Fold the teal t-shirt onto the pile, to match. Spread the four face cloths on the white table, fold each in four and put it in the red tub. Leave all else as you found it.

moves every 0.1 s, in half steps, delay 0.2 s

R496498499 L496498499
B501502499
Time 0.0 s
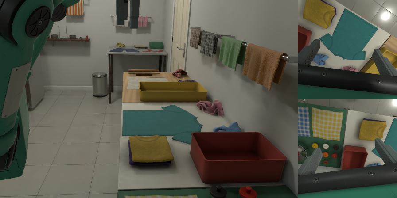C520 R486516428499600500460500592110e444504357 L479518537500600500460500592110e396505530

B503508497
L498500501 B507516493
R498498508 B511524490
B515532487
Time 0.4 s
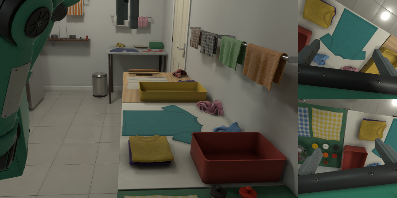C520 R486516429499600500461500592110e443504359 L480517538500600500461500592110e397505533

B518539484
B521546481
B523551479
B525555478
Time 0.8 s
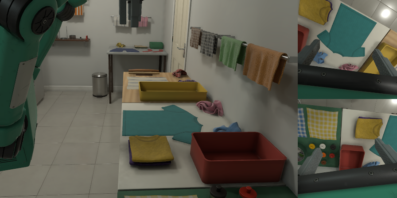C520 R486516442499600500466500594110e441504374 L485518551500600500465500594110e402505549

B527559476
B529562474
B530564473
B530565473
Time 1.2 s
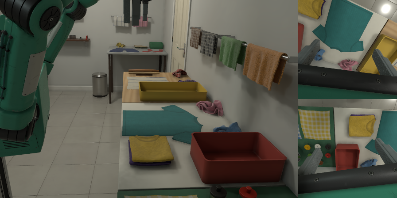C520 R487516460499600500472500596110e437504395 L494518569500600500472500596110e411505573

B530565474
B529563474
B528560475
B526558476
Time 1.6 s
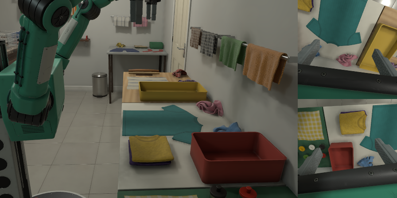C520 R490516481499600500480500598110e435504420 L505518589500600500480500598110e423505599

B524553478
B522549480
B520542483
B516535485
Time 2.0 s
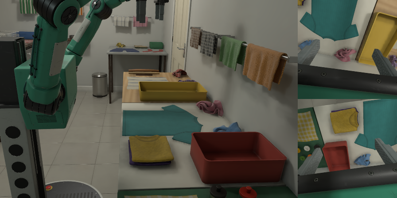C520 R493516498499600500487500599110e434504440 L516518604500600500486500599110e434505620

B513528488
B509521491
B506513495
hold
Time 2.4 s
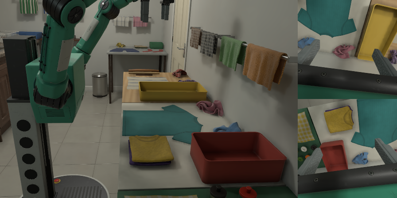C520 R496516507499600500490500600110e435504451 L523518612499600500490500599110e441505631

hold
R497500495
hold
hold
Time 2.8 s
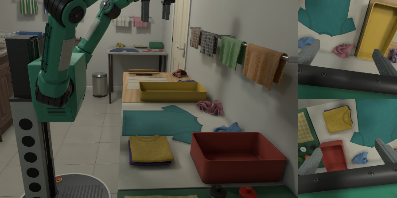C520 R496516507499600500491500600110e435504453 L523518613500600500490500600110e442505632

hold
hold
hold
R496500501500500500460 L498500501500500500460
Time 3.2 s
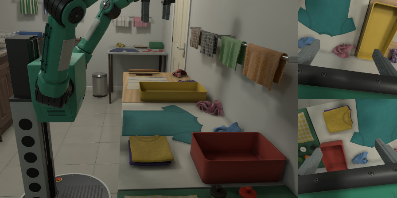C520 R496516507499600500491500600110e435504453 L523518613499600500490500600110e442505632

R493510513500500500460e513506497 L501508504500500500460
R487522526500500500460e521512491 L504518507500500500460e509508515
R483536541500500500460 L508528510500500500460e512514528
R478548552500500500462 L513536514500500500462e514518535
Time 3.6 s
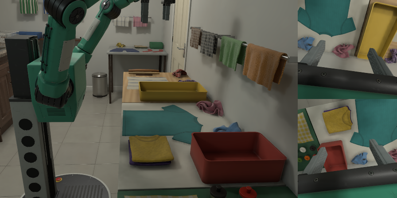C520 R495519510499600500491500600070e437505451 L524520613499600500490500600070e442506633

R474554561e518508501 L513544514e515520537
R474558563e531514500 L513548514e516522541
R474562561e525508506 L515552514e519528546
R476562560e515500514 L515552512e521532547
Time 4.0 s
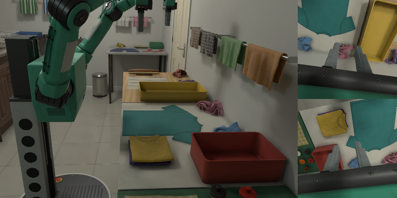C520 R491530522499600499491501600032e440507451 L527529616499600500490500600032e445509642

R474564561e513498520 L513554514e519530540
R474564561e529506518 L511554513499500498500e511522530
R475564558e541514517 L512558511
R477564556e536510522 L512560509
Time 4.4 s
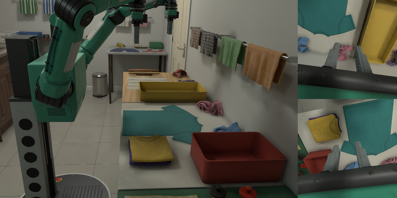C520 R486545535499600499491501600032e443507455 L531541619500600500490500600032e447515651

R479566557e525502531 L512562509
R479568557e522498535 L512562511e521534532
R478566554e522498536 L510560511e522536535
R480568555e523498541 L510564511
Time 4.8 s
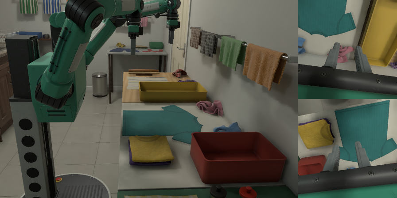C520 R482559547499600499491501600032e449507461 L534555621500600500490500600032e449519657

R480568553e524500545 L508564508
R480568553502498499500e525500548 L507566506
R481568551e526502550 L507566506e520538528
R481570551e527504556 L507568506e523546531
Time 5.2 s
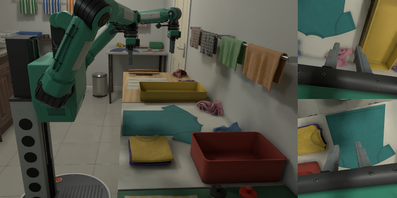C520 R478574559500600499490500600032e453506471 L536569623500600500490500600032e451524662

R485570552e526506558 L506570508e519538523
R483570549e526508560 L505568505e513528516
R482570545e525510562 L503568505e513526514
R484572546e525514564 L503570503e518538519
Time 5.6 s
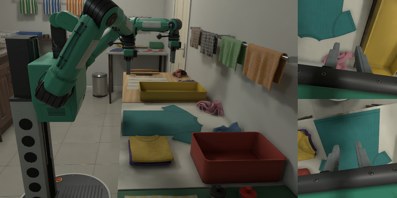C520 R475589570500600500490500599032e458507483 L538584625500600500490500599032e454532668

R486572546e524516568 L503572503e521550524
R486572546e523520570 L503576505
R486574546e523522570 L503578503
R485574544e521526571 L501578502
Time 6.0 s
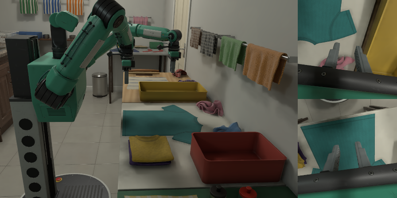C520 R472605581500600500490500599032e462510498 L539601626500600500490500599032e458540673

R485574542e519528571 L502580500
R488576540e519532571 L501584502
R490578541e519536571 L502586500
R490578541e517540572 L502588500
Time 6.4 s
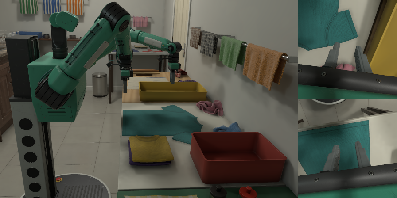C520 R469622590500600500490500599032e466515513 L540619627500600500490500599032e460547674

R489574536e514540567 L500586500
R490566532502500500500e522546553 L498578500
R491552527e533552533 L498560500e515544508
R496538517e534548519 L500542500e512548511
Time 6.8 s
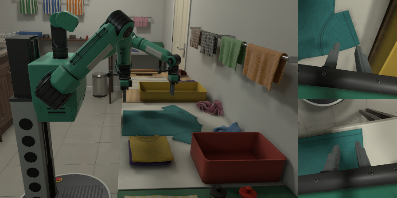C520 R467638599500600500490500599032e469524527 L540637628500600500490500599032e464555675

R498520508500500500500e522530510 L499522498e506532508
Re510514502 L497506497
hold
R497496497
